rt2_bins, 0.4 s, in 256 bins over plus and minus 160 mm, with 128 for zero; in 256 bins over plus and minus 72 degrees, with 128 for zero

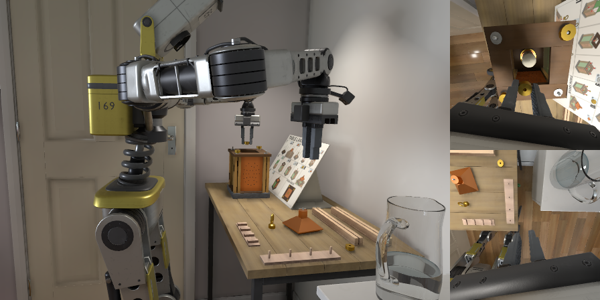R 450 -224 1087, 0 0 -100, 38 -92 0, 16. L 373 476 1031, 0 0 -100, 98 -19 0, 25. Base. Camera 218 -959 1199, 4 99 -14, 100 -4 2

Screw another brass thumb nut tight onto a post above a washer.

0 128 128 128 128 128 128 219 91 181 136 128 128 152 226 128 128 128
